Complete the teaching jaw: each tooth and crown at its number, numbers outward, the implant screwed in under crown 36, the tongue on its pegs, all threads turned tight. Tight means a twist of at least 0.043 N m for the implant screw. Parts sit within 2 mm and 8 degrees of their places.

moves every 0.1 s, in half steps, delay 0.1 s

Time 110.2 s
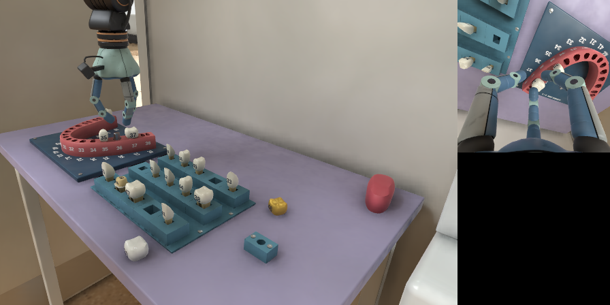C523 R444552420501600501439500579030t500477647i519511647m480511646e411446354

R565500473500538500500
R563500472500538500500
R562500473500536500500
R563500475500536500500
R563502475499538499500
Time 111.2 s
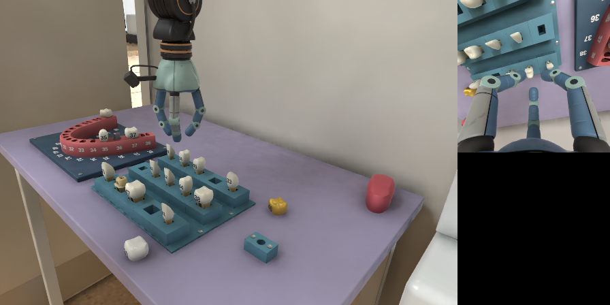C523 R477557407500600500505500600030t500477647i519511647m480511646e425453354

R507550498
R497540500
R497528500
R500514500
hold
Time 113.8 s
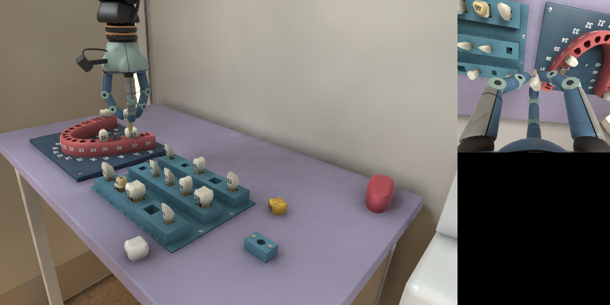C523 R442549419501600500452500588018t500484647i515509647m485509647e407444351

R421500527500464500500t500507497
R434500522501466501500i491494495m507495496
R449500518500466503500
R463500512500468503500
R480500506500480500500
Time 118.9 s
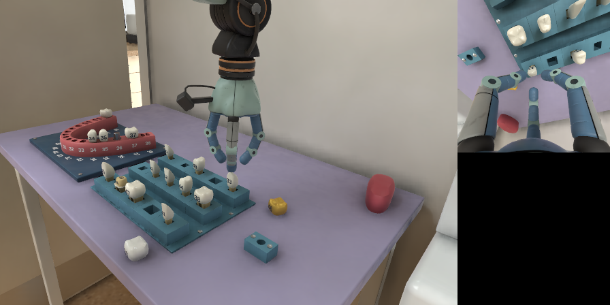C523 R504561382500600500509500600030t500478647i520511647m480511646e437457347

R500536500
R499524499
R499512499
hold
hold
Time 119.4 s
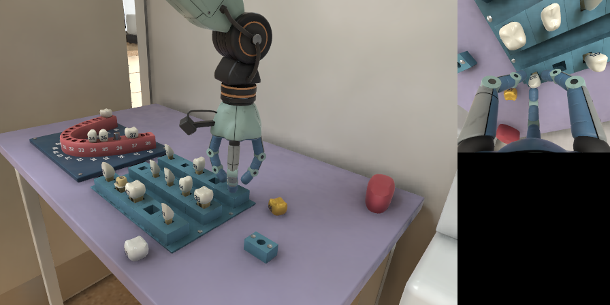C523 R504568382500600500510500600030t500478647i520511647m480511646e439459348

hold
Rt500505500i497498500m503499500
hold
Rt500506500m503499501
Ri497498501m503498501
Ri496498500m503498500
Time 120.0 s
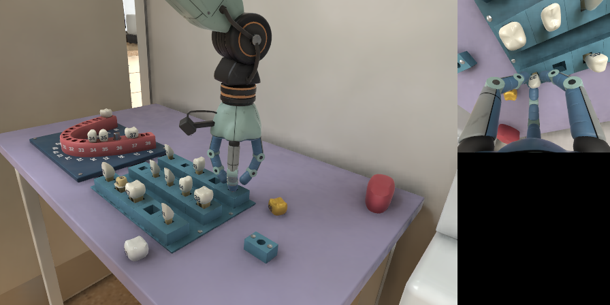C523 R504568382500600500510500600021t500484647i517509647m483510647e439459348

Rm504498500
Ri497498499m503498499
Rt500501499i495498498m505497499
Rt500502499i494498498m506497498
Ri493498498
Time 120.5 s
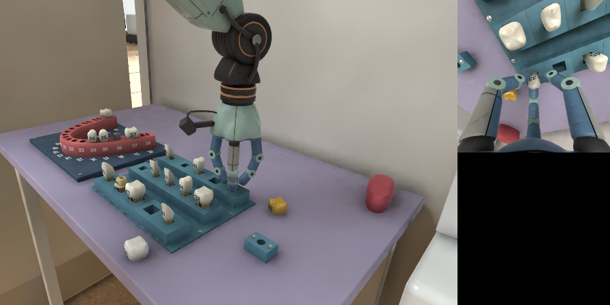C523 R504568382500600500510500600018t500484647i515508647m485508648e439459348

Rt500503498i493499498m507497497
Rt500504498i492499497m507498497
R500498500
R500486500
R500470500
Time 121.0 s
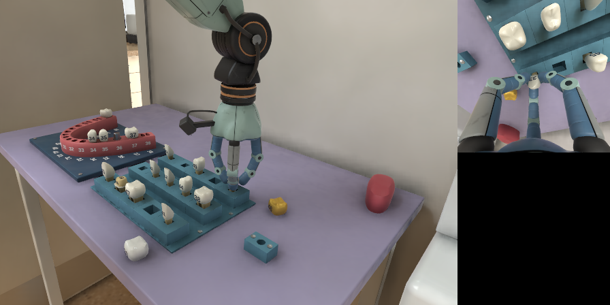C523 R504567382500600500510500600017t500485646i514509647m485508647e439459348

R499452501500496500500
R496440501500492500500
R480434509500488500500
R459440519500482500500
R438458532500480500500
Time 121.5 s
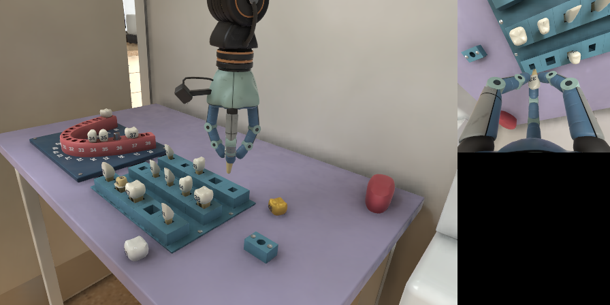C523 R499552384501600500501500600017t500485646i514509647m485508647e431452345

R419478541499480501500
R409492546499482501500
R403498549500482500500
R405500547500482500500
R405502547500480503500
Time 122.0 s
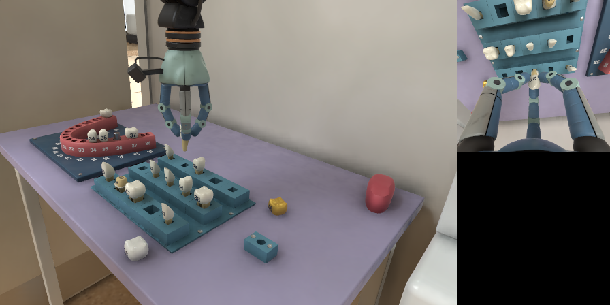C523 R475549396502600500483501598017t500485646i514509647m485508647e418445345

R406502546500480503500
R405500547501480501500
R405500547501482501500
R405500547501482501500
R408500547501482501500
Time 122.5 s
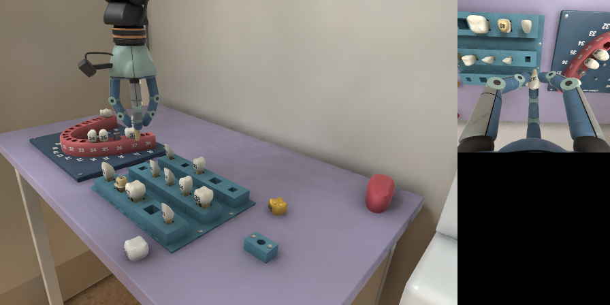C523 R449549408501600500465500594017t500485646i514509647m485508647e409442346

R406500546499480501500
R406502546499480501500
R409502546501480501500
R422500538501482501500
R436500532500482503500
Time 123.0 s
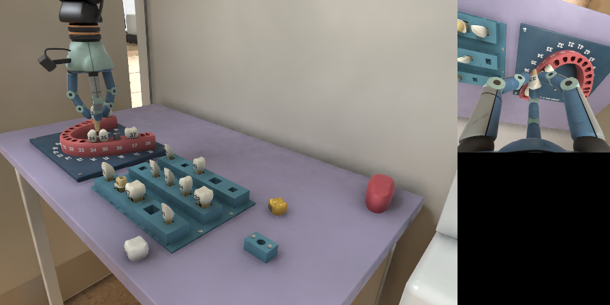C523 R425549420502600500449501586017t500485646i514509647m485508647e403442350

R451500525500480503500
R464500520501482501500
R479500510501490501500
hold
hold
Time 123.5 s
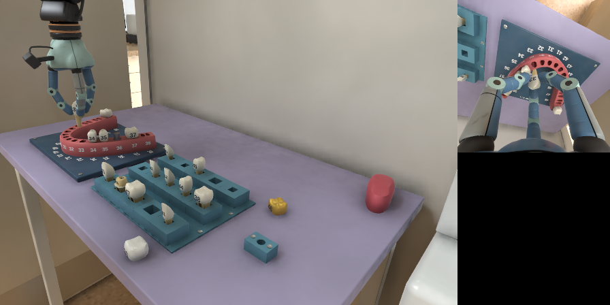C523 R416549424501600500439500579017t500485646i514509647m485508647e401442352

hold
hold
R501512499504500499500
R501526499510500496500
R501532499511502494500
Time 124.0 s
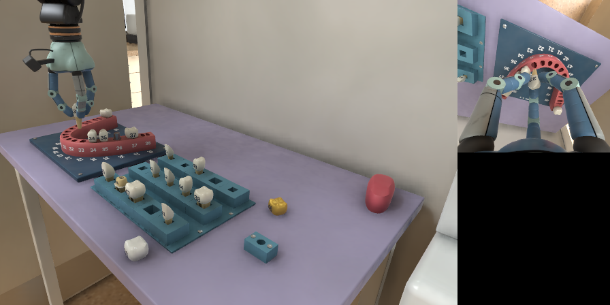C523 R416552424502600504439498579017t500485646i514509647m485508647e401442351

R499534499510502496500
R500536500
R500538500503500500500
R500534500
R499528499
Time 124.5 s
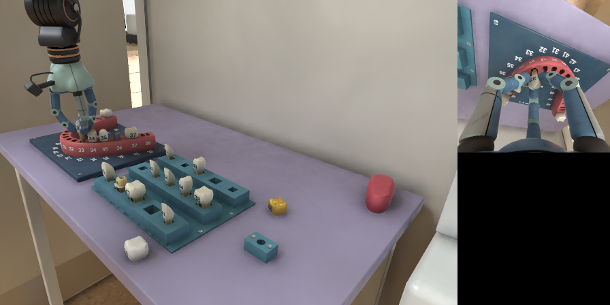C523 R416562424504600509439495579017t500485646i514509647m485508647e402444354

R497522500
R499516501
R500508500
hold
Rt500500501m502499499
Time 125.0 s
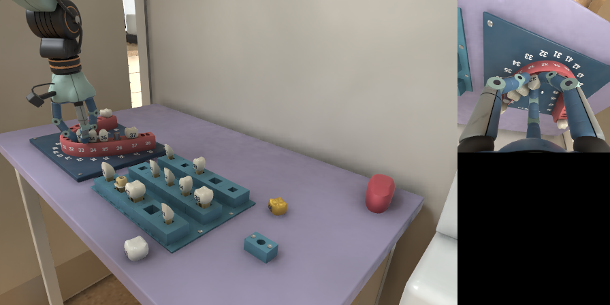C523 R416565424504600509439495579016t500485646i513509647m485508647e402445356

Ri495498498m503499498
R499502501i497499499
R497502500t500501499i499500499m502500499
R496500501t500500499i501501500m500501500
R496492501t500497499i503502500m498502500
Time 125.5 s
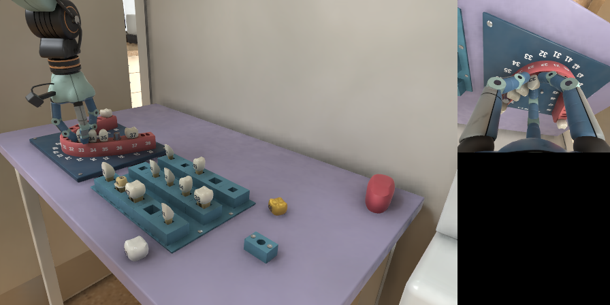C523 R416565424504600509439495579018t500483647i514509647m484508647e402445356

R497480500t500495499i505503500m496503500
R500466500t500494500i505503500m496503500
R503456497500502500500t500496500i504501500
R518454487499508501500m499501499
R535458475499516501500
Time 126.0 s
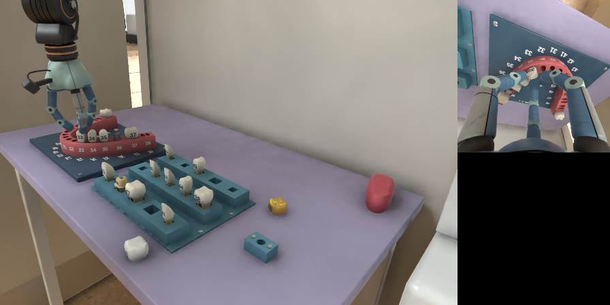C523 R417556423504600509441495581030t500477646i519511647m480512647e401442351

R554474464497522503500
R568488455496526501500
R577496449496526501500
R580500446497524500500
R584500442497526500500
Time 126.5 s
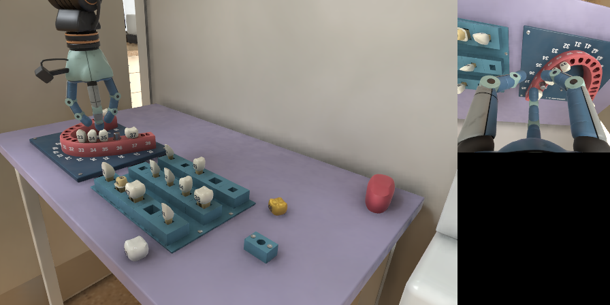C523 R435553411503600506461496592030t500477646i519511647m480512646e404440344

R584500442497526503500
R584500442497526503500
R585500443497526500500
R584500445496526499500
R581502445496526501500
